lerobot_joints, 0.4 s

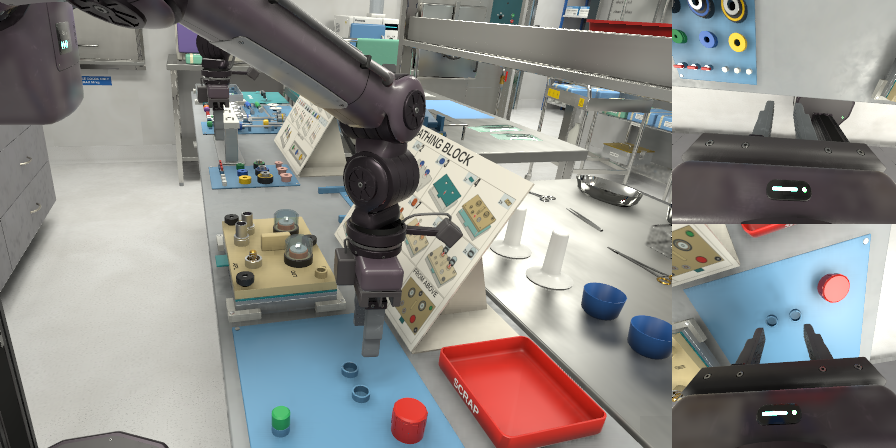R joints 100 54 -125 88 -62 7 -47, 499 -350 943, 0 1 -100, -16 -99 -1, 54. L joints 121 85 -128 118 -82 -1 -58, 368 388 1021, 0 0 -100, 0 -100 0, 27. Torso joints 835. Base. Camera 297 -837 1321, 27 87 -40, 96 -28 6
{"right_j1.pos": 99.7, "right_j2.pos": 53.6, "right_j3.pos": -125.5, "right_j4.pos": 87.7, "right_j5.pos": -62.1, "right_j6.pos": 7.0, "right_j7.pos": -47.0, "right_grip.pos": 49, "left_j1.pos": 120.5, "left_j2.pos": 84.7, "left_j3.pos": -128.1, "left_j4.pos": 117.7, "left_j5.pos": -81.6, "left_j6.pos": -1.4, "left_j7.pos": -57.9, "left_grip.pos": 24, "t1.pos": 834.8, "forward.pos": 0.0, "left.pos": 0.0, "turn_left.pos": 0.0}

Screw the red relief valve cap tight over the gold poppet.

{"right_j1.pos": 94.9, "right_j2.pos": 52.8, "right_j3.pos": -124.6, "right_j4.pos": 69.2, "right_j5.pos": -61.8, "right_j6.pos": 13.3, "right_j7.pos": -77.2, "right_grip.pos": 49, "left_j1.pos": 121.1, "left_j2.pos": 84.8, "left_j3.pos": -127.7, "left_j4.pos": 117.8, "left_j5.pos": -82.5, "left_j6.pos": -1.0, "left_j7.pos": -57.8, "left_grip.pos": 24, "t1.pos": 829.9, "forward.pos": 0.0, "left.pos": 0.0, "turn_left.pos": 0.0}
